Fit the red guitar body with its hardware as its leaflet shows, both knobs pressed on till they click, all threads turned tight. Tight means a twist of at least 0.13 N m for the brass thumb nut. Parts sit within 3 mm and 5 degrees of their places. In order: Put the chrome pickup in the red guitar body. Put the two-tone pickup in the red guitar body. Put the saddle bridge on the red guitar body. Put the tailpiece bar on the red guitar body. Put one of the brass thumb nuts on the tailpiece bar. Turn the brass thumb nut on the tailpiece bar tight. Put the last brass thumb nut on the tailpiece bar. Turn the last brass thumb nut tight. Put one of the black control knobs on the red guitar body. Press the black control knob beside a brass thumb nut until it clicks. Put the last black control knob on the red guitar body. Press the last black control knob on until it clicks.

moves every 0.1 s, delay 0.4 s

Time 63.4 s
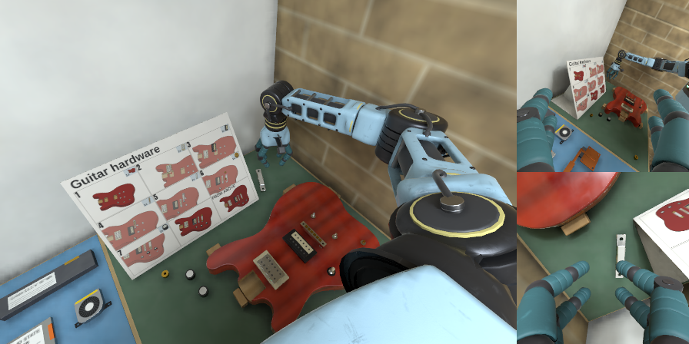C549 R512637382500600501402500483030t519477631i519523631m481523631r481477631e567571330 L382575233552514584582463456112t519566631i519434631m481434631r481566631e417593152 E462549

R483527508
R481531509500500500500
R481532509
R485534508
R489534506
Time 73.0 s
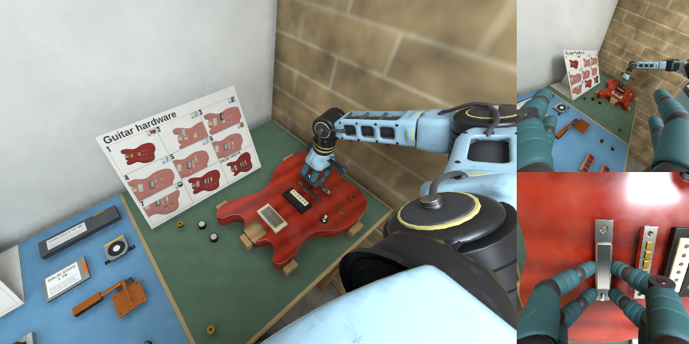C549 R545650372500600500423500437013t519486630i519515631m481514631r481486631e589561319 L381575233552514584582463456112t519566631i519434631m481434631r481566631e417593152 E462549

Rt500501500i500501500m500499500r500501500
Rt500498500i500502500m500502500r500498500
Rt500496500i500504500m500504500r500496500
Rt500494500i500505500m500506500r500494500
Rt500494500m500506500r500494500
Ri500502500m500504500r500497500
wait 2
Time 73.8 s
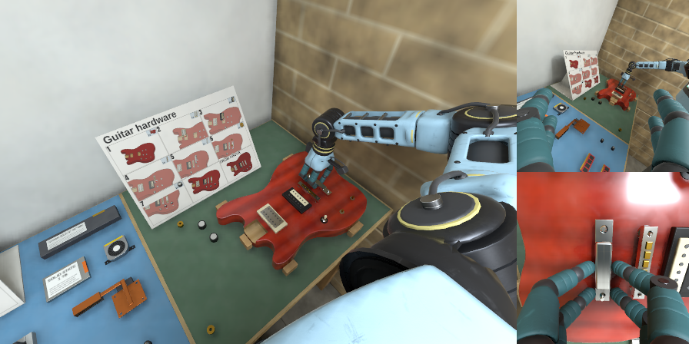C549 R545650372500600500423500437021t519482631i519519631m481518631r481482631e589561319 L381576233552514584582463456112t519566631i519434631m481434631r481566631e416593152 E462549

hold
R500487499t500499500i500502500m500501500r500499500
R497476498501499500500
R480473492505495501500m500501500
R462479485511490502500r500499500
R448487480518486502500
R444492478523484503500
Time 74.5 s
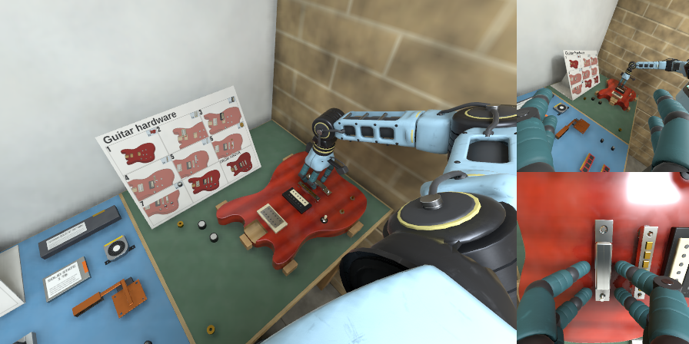C549 R545648372500600500423500437028t519478631i519522631m481522631r481478631e590560318 L381575233552514584582463456112t519566631i519434631m481434631r481566631e417593152 E462549

R443494477526483505500
R443495477527481506500
R439495475523479506500
R434495475518476505500
R429495474512473503500e474527515
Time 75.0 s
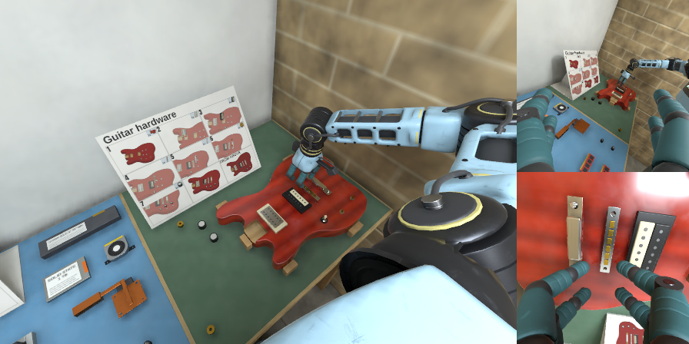C549 R529642367497598520433513427030t519477631i519523631m481523631r481477631e591559318 L381576233552514584582463456112t519566631i519434631m481434631r481566631e417593152 E462549

R427495474507472501500e466530517
R425495474504471499500e459529519
R425496474503470498500
R425497474502470497500
R426498475500471496500
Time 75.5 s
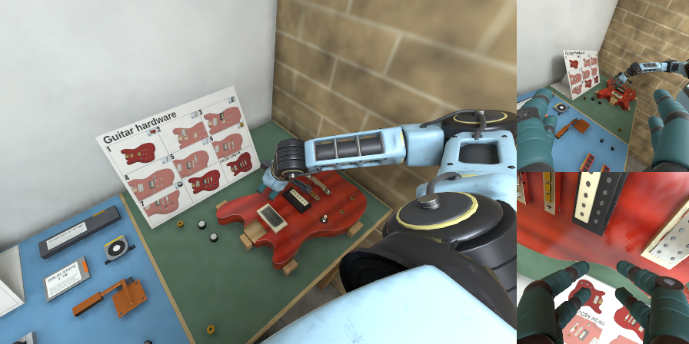C549 R503640358481589542457531415030t519477631i519523631m481523631r481477631e583568322 L381575234552514584582463456112t519566631i519434631m481434631r481566631e416593152 E462549

R430499477494473493500
R434500479488475489500
R438500481483478486500
R441500481481480485500
R445501482482482486500
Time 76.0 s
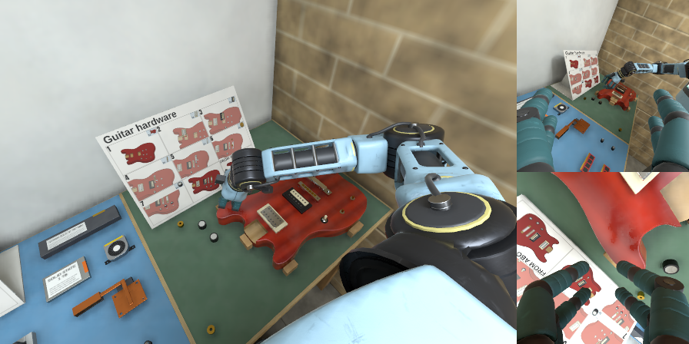C549 R473639348470589534495534406030t519477631i519523631m481523631r481477631e562579329 L382575233552514584582463456112t519566631i519434631m481434631r481566631e417593152 E462549

R449502482485484488500
R456503484490487491500
R465503486494490495500
R478503491
R490501496499497500500
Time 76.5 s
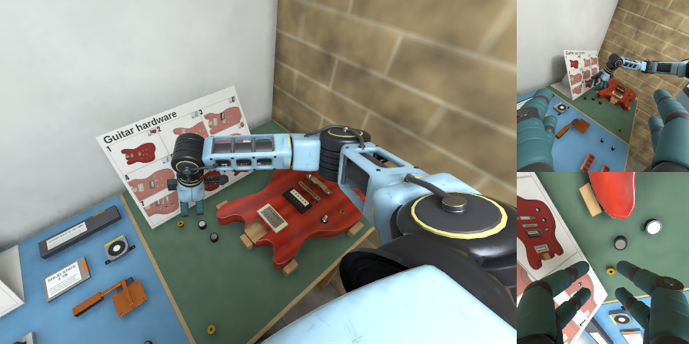C549 R449640340482598505527509404030t519477631i519523631m481523631r481477631e532581329 L382576233552514584582463456112t519566631i519434631m481434631r481566631e417593152 E462549

hold
R501500500
hold
hold
R501507500
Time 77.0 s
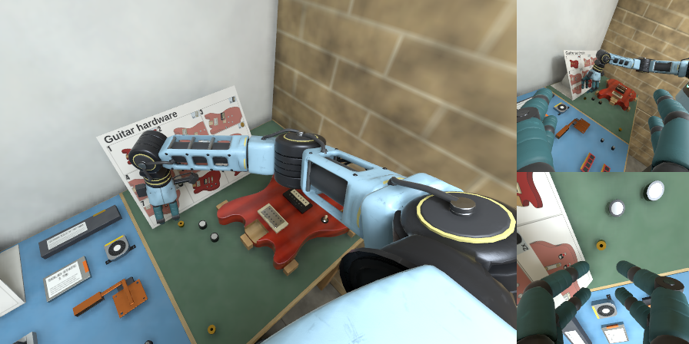C549 R437641336489599495538500408030t519477631i519523631m481523631r481477631e519580326 L382576233552514584582463456112t519566631i519434631m481434631r481566631e418593152 E462549

R501515500
R502524501
R502529501500501500500
R502531501
R501531500
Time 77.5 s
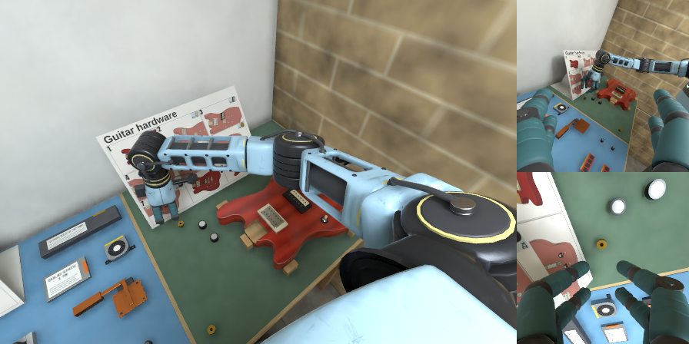C549 R437642336489599495538500408030t519477631i519523631m481523631r481477631e519581325 L382576233552514584582463456112t519566631i519434631m481434631r481566631e417593152 E462549

R501528500
R501523500
R502518500
R502512500
R502507500
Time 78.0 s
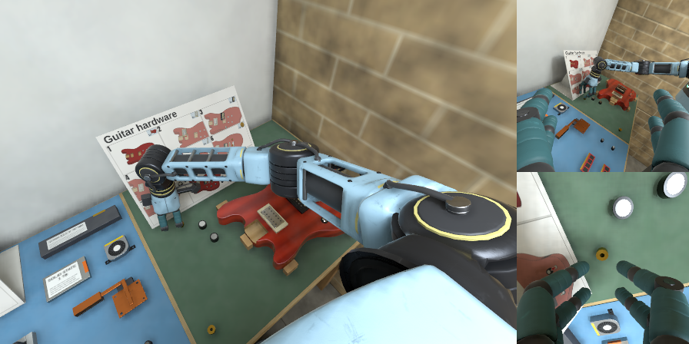C549 R437654336489599495538499407030t519477631i519523631m481523631r481477631e516584322 L382576233552514584582463456112t519566631i519434631m481434631r481566631e417593152 E462549

hold
hold
hold
hold
hold
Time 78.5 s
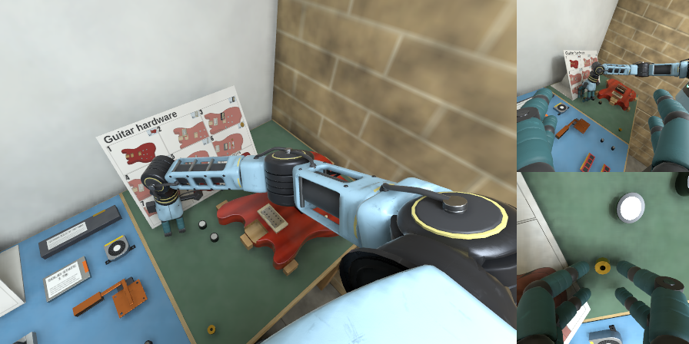C549 R437660336489599495538500407030t519477631i519523631m481523631r481477631e515586321 L382576233552514584582463456112t519566631i519434631m481434631r481566631e417593152 E462549

hold
R502499500
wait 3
Rt500505500i500495500m500494500r500506500
Rt500502500i500498500m500498500r500502499
Rt500504499i500493498m500493498r500508498
Rt500504500i500496500m500495500r500505500
hold
Rt500503501i500497501r500503501
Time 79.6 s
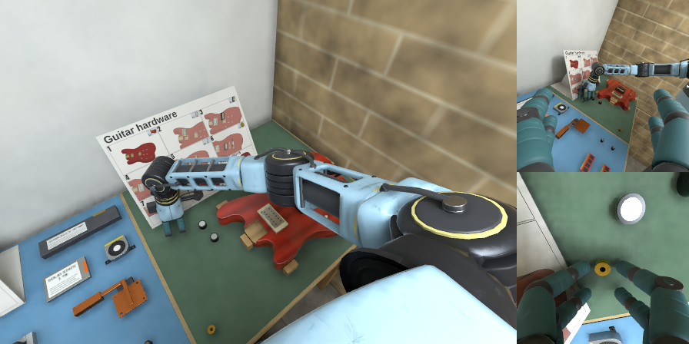C549 R437660336489599495537500407025t519480631i519521631m481520631r481480631e515586321 L382576233552514584582463456112t519566631i519434631m481434631r481566631e417593152 E462549

Rt500504501i500497501m500497501r500503501
Rt500504500i500496500r500503500
Rt500502499i500497499m500497499r500503499
Rt500504498i500492497m500493497r500507497
Rt500507496i500487494m500489494r500511494
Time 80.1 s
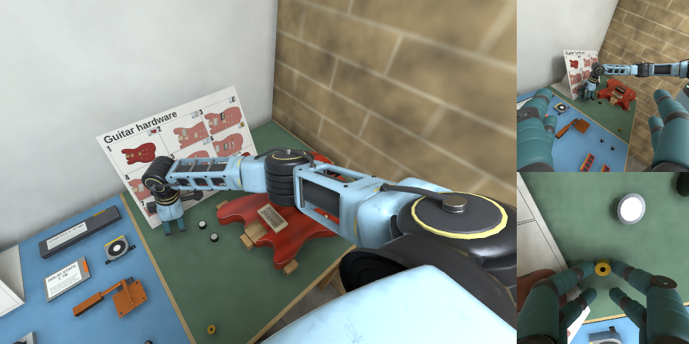C549 R437660336489599495538500407016t519484631i519516631m481515631r481485631e515586321 L382576233552514584582463456112t519566631i519434631m481434631r481566631e417593152 E462549

Rm500490496r500510496
Rt500508497i500487495m500492497r500508497
Rt500507498i500490496m500496499r500504499
Rt500504500i500494499m500500501r500500501
Rt500503500i500495499m500502501r500498501
hold
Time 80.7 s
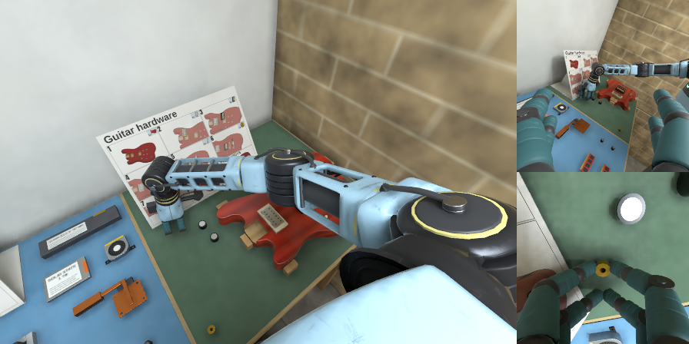C549 R437660336489599495538500407012t519486630i519514630m481507628r481494628e515586321 L382576233552514584582463456112t519566631i519434631m481434631r481566631e417593152 E462549

hold
R502486500
R504472501501498501500
R516461505505489502500
R531459510510479504500i500493498m500499500r500501500
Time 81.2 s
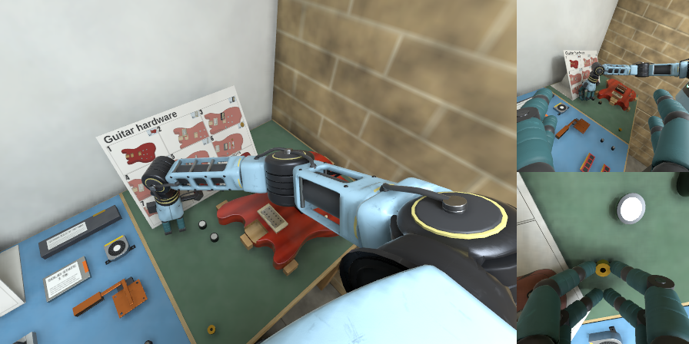C549 R437660336489599495538500407014t519485631i519515631m481508629r481492629e515586321 L382576233552514584582463456112t519566631i519434631m481434631r481566631e417593152 E462549

R545465515517470507500t500505498i500492497m500498499r500502499
R553472517522465508500t500506498i500491497m500496499r500504499
R555480517527462508500t500507497i500490496m500496498r500505498
R554485516530461505500t500507497i500488495m500495497r500505497
R554489517532459501500t500508497i500487495m500494497r500506497
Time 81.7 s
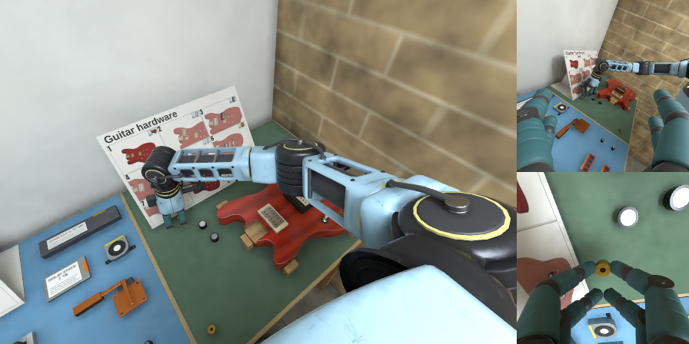C549 R442649338486599501549507413013t519485631i519515631m481508629r481492629e528582328 L382576233552514584582463456112t519566631i519434631m481434631r481566631e418593152 E462549

R555490517532457495500
R557492519529454488500
R559492521526452481500
R560493522524450475500
R561494522522449471500
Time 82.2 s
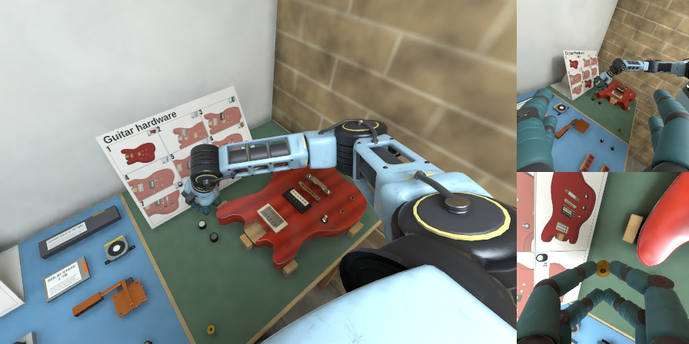C549 R462641346471592527583538458012t519486630i519514631m481506628r481494628e556575332 L382575233552514584582463456112t519566631i519434631m481434631r481566631e417593152 E462549

R561495522520449469500
R561496522518449467500
R560497523517449467500
R560498523514449466500
R559499523509450466500
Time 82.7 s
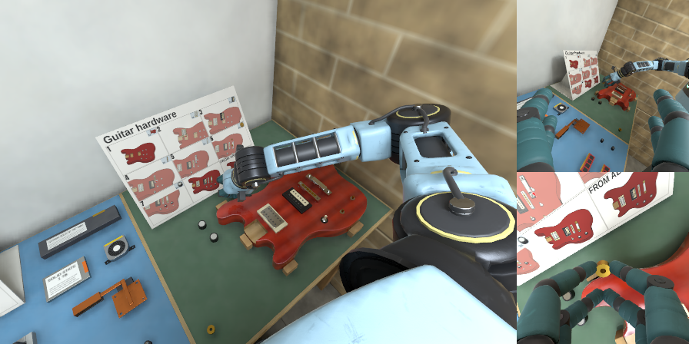C549 R486638355473588540594514532012t519486630i519514631m481506628r481494628e575565328 L382575233552514584582463456112t519566631i519434631m481434631r481566631e417593152 E462549

R558499522502452466500
R555500522495455467500
R553501521488458469500
R551501521483460473500
R551502521479462477500
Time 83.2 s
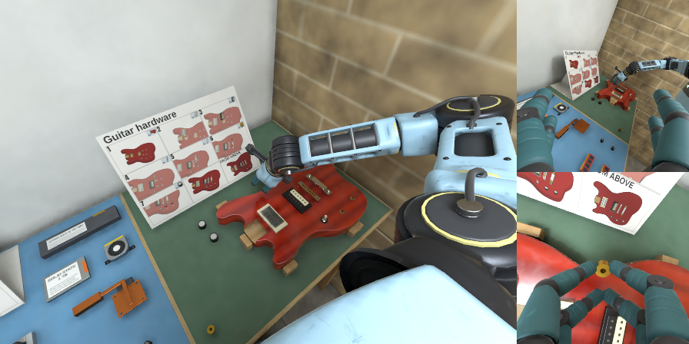C549 R510638364485589543546468583012t519486630i519514631m481506628r481494628e587558321 L381575233552514584582463456112t519566631i519434631m481434631r481566631e417593152 E462549

R550503521479464481500
R548504519481467485500
R542505517486472490500
R535505513491478493500
R523504508495487496500
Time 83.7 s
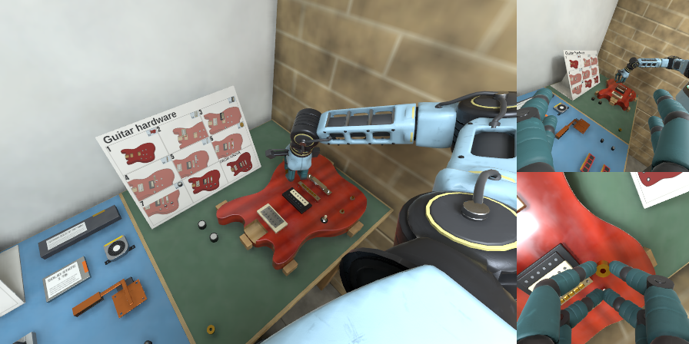C549 R531639372502598521481480596012t519486630i519514631m481506628r481494628e588557320 L381575233552514584582463456112t519566631i519434631m481434631r481566631e417593152 E462549

R512502504498493498500
Rt500506498i500489496m500497499r500503499
Rt500503499i500493497m500501500r500499500
R501499499t500502500i500494498m500502501r500498501
hold
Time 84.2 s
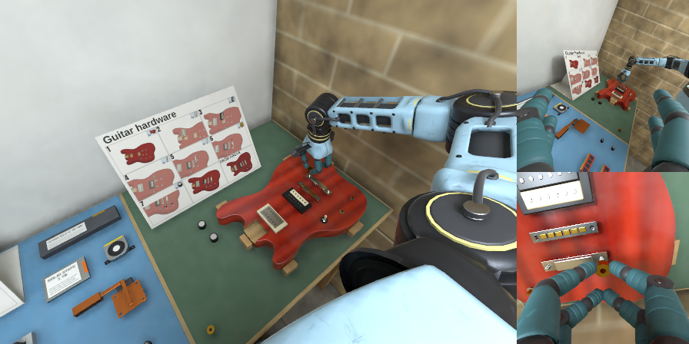C549 R546641378510599507450499587012t519486630i519514631m481506628r481494628e587557321 L381575233552514584582463456112t519566631i519434631m481434631r481566631e417593152 E462549

R500501498t500503499
R498505498i500495498
R497509498500500499500e495498505
R498510498e494499505
R499509499e495499504
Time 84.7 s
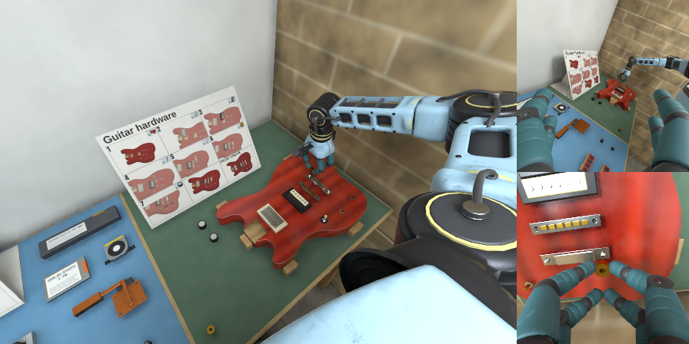C549 R546641378510599507449500586013t519485631i519514631m481508629r481492629e587557321 L381575233552514584582463456112t519566631i519434631m481434631r481566631e417593152 E462549

R500509499e497501502
R500507499e497502502
hold
R501502499
Rt500504499i500493498m500498499r500502499
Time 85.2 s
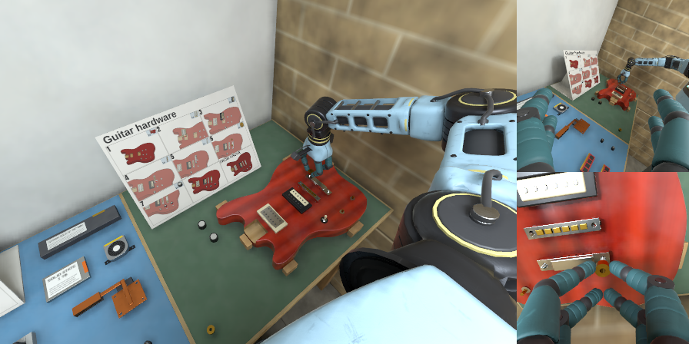C549 R546644378511599506449500586013t519485631i519515631m481508629r481492629e585557322 L381575233552514584582463456112t519566631i519434631m481434631r481566631e417593152 E462549

Ri500494498m500499500r500501500
hold
R501500499500504500500t500505499i500491497m500497499r500503499
R503500497500524501500t500506498i500489496m500496498r500504498
R505499494500548501500t500507498i500488496m500494498r500506498
R505499491501566500500i500487495m500494497r500506497
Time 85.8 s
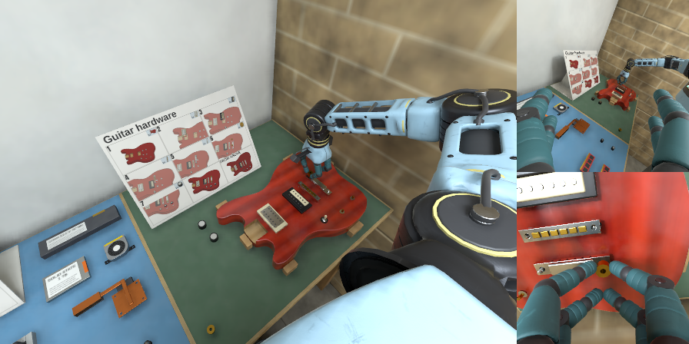C549 R545646378511599506449500586012t519486631i519515631m481508629r481493629e585557323 L381575233552514584582463456112t519566631i519434631m481434631r481566631e417593152 E462549

R504499489501575500500t500507497i500486495m500494497r500506497
R501499488500578500500i500487495
R499499488500579500500t500506498i500488496m500496498r500504498
R496499489500579500500i500488495
R494499490500579500500t500507498i500487495m500494498r500506498
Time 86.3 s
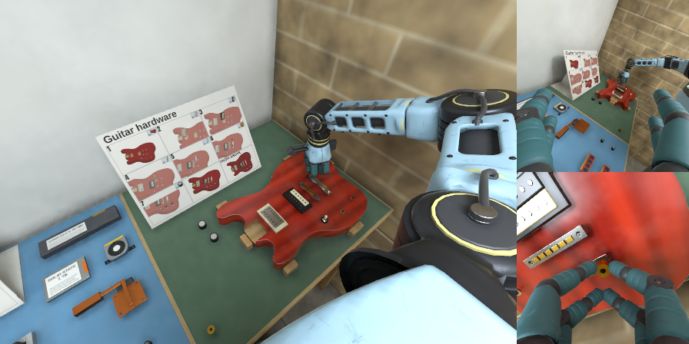C549 R546646375512599500506500600011t519487631i519514631m481506629r481494629e585558323 L382575233552514584582463456112t519566631i519434631m481434631r481566631e417592152 E462549

R493499492500579500500
R492499493500579500500
R491499496500579500500t499506498i500489496m500496498r500504498
R490499498500579500500t499505498i500491497m500498499r500502499
R490499500500579501500t499504498i500492497m500499499r500501499e502496500
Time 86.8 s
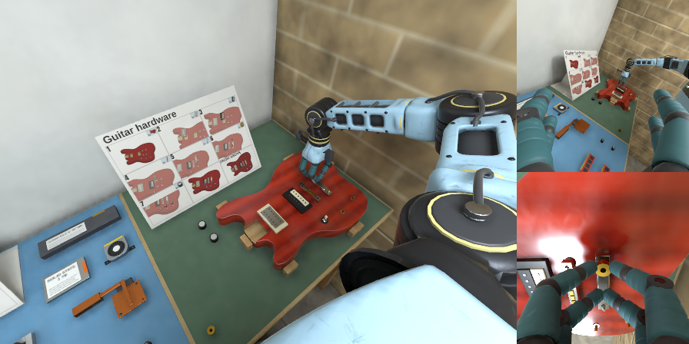C549 R544646372505599490591500541011t519486631i519514631m481506629r481494629e584558322 L382575233552514584582463456112t519566631i519434631m481434631r481566631e417593152 E462549

R490499502500579501500i500494498m500500499r500500499e502496499
R491499504500579501500
R493499506500579501500t500508497i500490496m500495498r500505498
R495499508500579501500t500509497i500488495m500493497r500507497
R496499509500579501500
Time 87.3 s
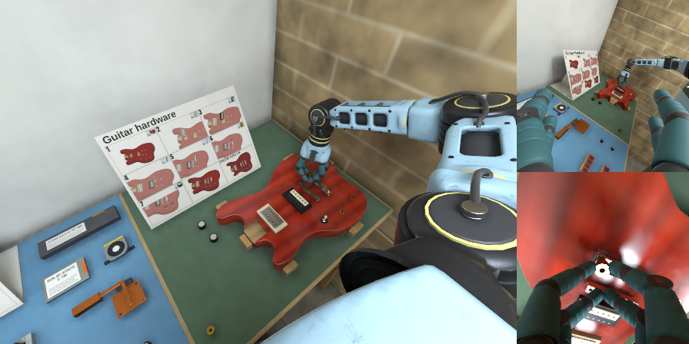C549 R540646372493599491579500439012t518485631i519514631m481507629r481493629e585558322 L382575233552514584582463456112t519566631i519434631m481434631r481566631e417593152 E462549

R499499509500579501500
R501499509500579501500
R503499509501579501500
R505499508501579500500
R507498507501579500500
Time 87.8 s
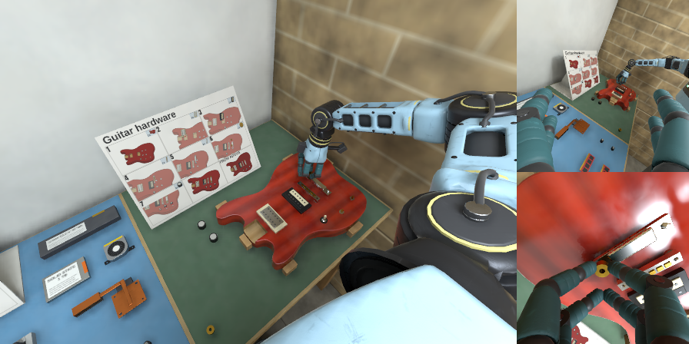C549 R538646377489599502483500402011t519486631i519513630m481506628r481494628e586558321 L381575233552514584582463456112t519566631i519434631m481434631r481566631e416593152 E462549

R509498505501579500500
R510499503501578501500
R510499501501574500500
R508499501501555500500
R505499500
